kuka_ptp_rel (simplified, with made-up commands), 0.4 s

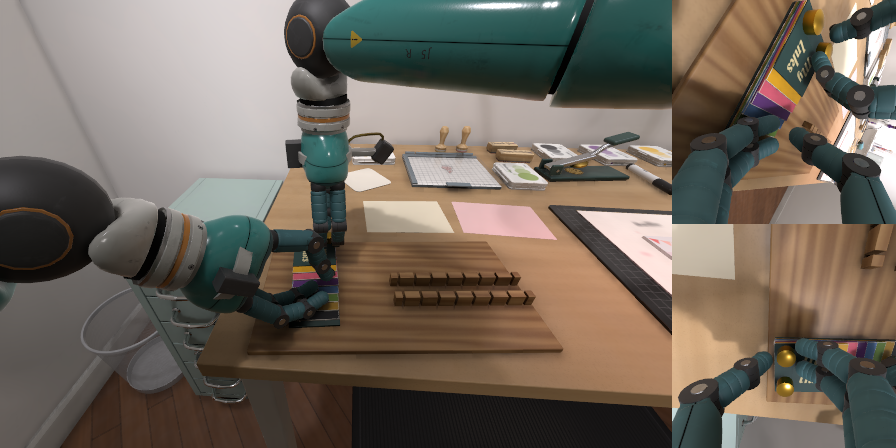R joints 77 16 -57 63 -120 91 50, 526 6 45, 0 0 -100, -99 -11 0, 21, tips 0 -19 145, 12 18 147, -12 18 147. L joints 26 32 -34 115 -137 55 -5, 424 16 43, 39 -66 -64, 42 -50 76, 8, tips 0 13 145, 12 -12 146, -12 -12 147. Torso joints 462. Base. Head -1 35. Camera 195 -2 286, 82 -1 -57, -2 -100 0

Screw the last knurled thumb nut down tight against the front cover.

R: PTP_REL {A1 2.16, A2 1.28, A3 -4.78, A4 0.43, A5 4.20, A6 -2.66, A7 -45.43}
R: GRIP(12.7)
R: SET_thumb({thumb_x 0.0, thumb_y 4.2, thumb_z 0.0})
R: SET_index({index_x 0.0, index_y -4.4, index_z -0.1})
R: SET_middle({middle_x 0.0, middle_y -4.2, middle_z 0.1})
L: GRIP(10.6)
